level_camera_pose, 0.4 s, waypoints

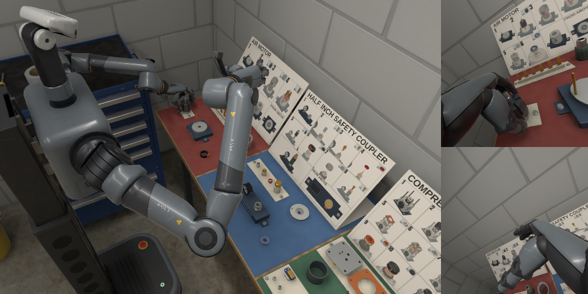R 63 574 903, -18 32 93, 98 5 17, 96, tips 17 -13 122, 29 106 123, 6 107 125, -18 107 121. L -162 991 1248, 27 96 2, -70 21 -68, 59, tips 17 -9 124, 27 -85 125, 6 -85 125, -13 -40 67. Base. Camera 1861, 0 71 70, 100 0 0
R516644476482532593598505517096t500500500i500500500m500500500r500500500 L460748562527596502430521432059t500500500i500500500m500500500r500500500 B500500500

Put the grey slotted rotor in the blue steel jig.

L459748562527596502430521432053t500496500i500504500m500504500
